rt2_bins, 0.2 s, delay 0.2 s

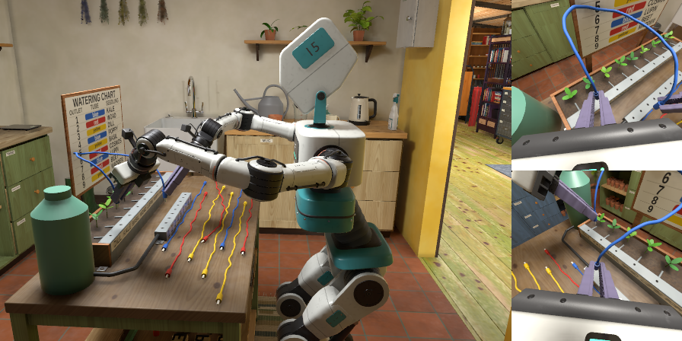R 567 141 151, 50 52 -69, 62 -77 -13, 12. L 678 274 174, 55 -44 -71, -51 -85 13, 11. Base. Camera 242 1375 570, 3 -96 -27, -100 -4 1

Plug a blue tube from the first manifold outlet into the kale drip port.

0 129 135 108 120 122 129 255 129 120 112 134 122 128 255 128 128 128
